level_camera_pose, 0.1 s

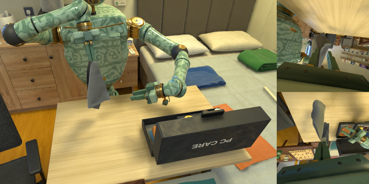R -209 440 851, 17 91 -37, 91 0 42, 2. L -20 623 815, -92 35 19, -20 -1 -98, 29. Base. Camera 811, 0 59 81, 100 0 0
R448610463517591463591500542002 L495656454408535519480499402029 B500500500

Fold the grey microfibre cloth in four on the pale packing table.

R448610463517591463591500542005
